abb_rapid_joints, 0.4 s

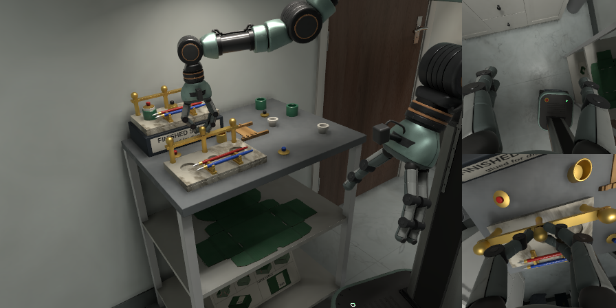R joints 40 12 46 9 -89 169, 597 -356 107, -4 0 -100, -100 -5 4, 16, tips 0 -17 145, 12 15 147, -12 17 147. L joints -13 1 125 1 -87 91, 430 241 172, 42 0 -91, 0 -100 0, 126, tips 0 75 145, 12 -74 147, -12 -74 147. Torso joints 912. Base. Camera 782 636 534, -24 -85 -46, -95 30 -6
T_ROB_R: MoveAbsJ [40.0,12.2,46.0,9.1,-88.6,168.7], vmax, fine, tool0;
T_ROB_R: g_MoveTo 15.6;
T_ROB_R: Set_thumb [0.0,-16.7,145.5];
T_ROB_R: Set_index [11.5,14.9,146.8];
T_ROB_R: Set_middle [-11.5,16.9,146.6];
T_ROB_L: MoveAbsJ [-13.0,1.4,125.5,1.3,-87.5,90.9], vmax, fine, tool0;
T_ROB_L: g_MoveTo 126.1;
T_ROB_L: Set_thumb [0.0,75.1,145.4];
T_ROB_L: Set_index [11.5,-74.1,146.5];
T_ROB_L: Set_middle [-11.5,-74.1,146.5];
Set_torso [911.8];
Set_base [0.0,0.0,0.0];

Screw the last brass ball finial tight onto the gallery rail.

T_ROB_R: MoveAbsJ [39.6,12.2,46.2,9.1,-88.5,169.2], vmax, fine, tool0;
T_ROB_R: g_MoveTo 29.8;
T_ROB_R: Set_thumb [0.0,-24.5,145.5];
T_ROB_R: Set_index [11.5,22.8,146.5];
T_ROB_R: Set_middle [-11.5,22.7,146.3];
T_ROB_L: MoveAbsJ [-13.1,1.5,125.5,1.4,-87.5,90.9], vmax, fine, tool0;
Set_base [0.0,0.1,0.0];
